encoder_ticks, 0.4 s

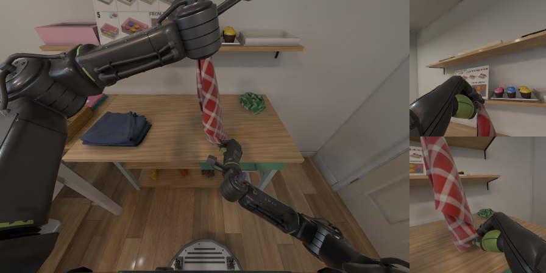R joints 21 25 -56 123 -39 -77 111, 492 -67 978, 73 38 -56, 65 -62 43, 0, tips 15 44 125, 23 52 126, 3 48 126, -13 47 121, -28 49 109. L joints 106 16 -77 98 17 -96 105, 599 19 1363, 83 -15 -53, -53 -50 -69, 0, tips 14 -43 123, 22 -50 125, 5 -48 126, -12 -47 122, -28 -49 109. Torso joints 459. Base. Head 0 46. Camera 104 0 1429, 70 0 -72, 0 -100 0
2285,2332,1413,3448,1603,1176,3315,0,15,44,125,23,52,126,3,48,126,-13,47,121,-28,49,109,3258,2232,1173,3159,2247,957,3240,0,14,-43,123,22,-50,125,5,-48,126,-12,-47,122,-28,-49,109,459,0,0,2048,2049,2569

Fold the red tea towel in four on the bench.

2331,2434,1450,3531,1751,1166,3199,0,19,80,106,18,29,115,5,38,119,-13,47,121,-28,49,109,3205,2304,1242,3222,2301,949,3346,0,20,-73,107,18,-30,116,5,-37,120,-12,-48,122,-28,-49,109,458,0,0,2048,2049,2569
